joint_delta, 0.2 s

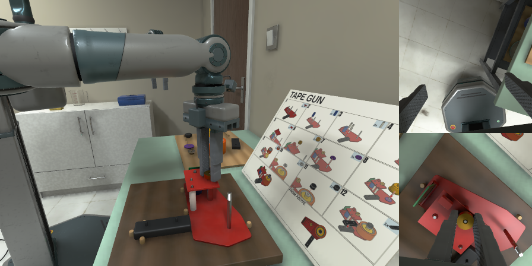R joints 114 104 -113 92 -96 90 -15, 333 -761 99, 0 0 -100, 8 -100 0, 26. L joints 97 14 -85 92 -83 96 -101, 589 -12 240, 0 0 -100, 0 -100 0, 128. Torso joints 688. Base. Camera 57 -1098 334, 57 77 -30, 80 -60 -3

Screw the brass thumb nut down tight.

R514502489502496503847490 L499500500501499499500500 T501 B500500500
